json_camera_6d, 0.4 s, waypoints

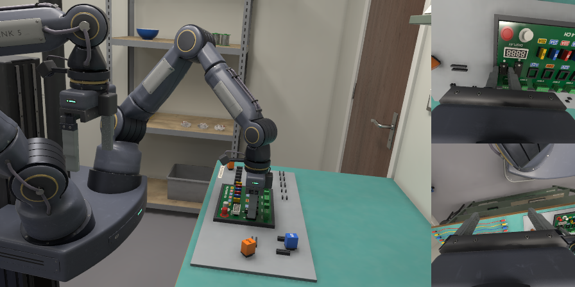R -226 18 701, -7 95 30, 22 -28 93, 110. L 99 184 1050, -7 95 30, 12 -29 95, 21. Base. Camera 526, 7 -95 -30
{"right": {"position": [-0.226, 0.018, 0.701], "rotation": [-0.973, -0.133, 0.189, 0.220, -0.280, 0.934], "gripper": 0.110}, "left": {"position": [0.099, 0.184, 1.050], "rotation": [-0.990, -0.101, 0.095, 0.121, -0.293, 0.948], "gripper": 0.021}, "base": [0.000, 0.000, 0.000]}

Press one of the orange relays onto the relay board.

{"right": {"position": [-0.227, 0.018, 0.701], "rotation": [-0.973, -0.131, 0.190, 0.220, -0.279, 0.935], "gripper": 0.110}, "left": {"position": [0.094, 0.165, 0.993], "rotation": [-0.993, -0.034, -0.114, -0.098, -0.309, 0.946], "gripper": 0.021}, "base": [0.000, 0.000, 0.000]}
